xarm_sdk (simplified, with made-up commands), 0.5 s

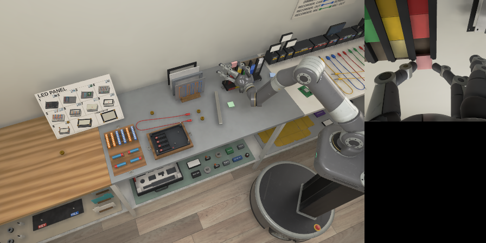R 725 -328 215, 70 -72 5, 71 69 13, 37, tips 0 -33 176, 30 111 168, 0 27 178, -30 110 168. Base. Camera 571 852 1334, 22 -50 -84, -92 -40 0
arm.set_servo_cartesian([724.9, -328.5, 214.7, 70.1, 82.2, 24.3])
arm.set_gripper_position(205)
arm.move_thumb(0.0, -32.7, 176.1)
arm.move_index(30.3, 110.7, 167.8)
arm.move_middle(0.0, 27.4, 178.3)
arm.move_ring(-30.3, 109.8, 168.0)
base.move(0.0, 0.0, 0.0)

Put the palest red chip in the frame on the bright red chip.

arm.set_servo_cartesian([714.1, -317.1, 221.0, 79.4, 83.6, 36.6])
arm.set_gripper_position(297)
arm.move_thumb(0.0, -41.9, 176.2)
arm.move_index(30.3, 116.2, 163.1)
arm.move_middle(0.0, 38.1, 178.3)
arm.move_ring(-30.3, 116.8, 163.0)
